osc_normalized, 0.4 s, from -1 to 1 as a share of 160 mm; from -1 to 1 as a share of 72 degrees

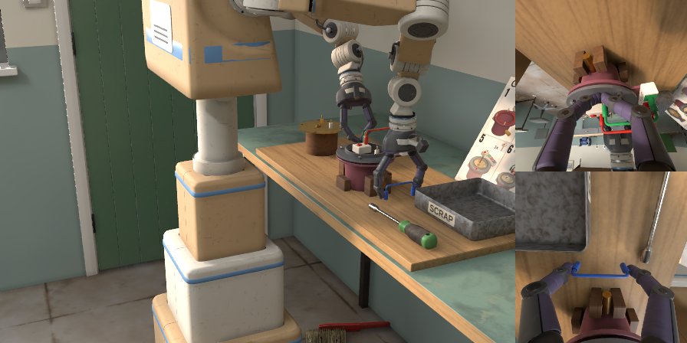R 359 -255 52, -1 -3 -100, -100 1 1, 80, tips 0 -50 146, 0 46 147. L 363 -63 122, -14 -55 -82, 97 -26 1, 0, tips 0 6 144, 0 -4 145. Base. Camera -451 -1400 591, 35 87 -34, 93 -37 -1

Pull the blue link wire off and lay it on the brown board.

[-0.002, -0.006, -0.063, 0.000, 0.000, 0.000, -0.03, 0.000, 0.000, 0.000, 0.000, 0.000, 0.000, 0.000, 0.000, 0.000, 0.000, 0.000, 0.000, 1.00, 0.000, 0.000, 0.000, 0.000, 0.000, 0.000, 0.000, 0.000, 0.000]
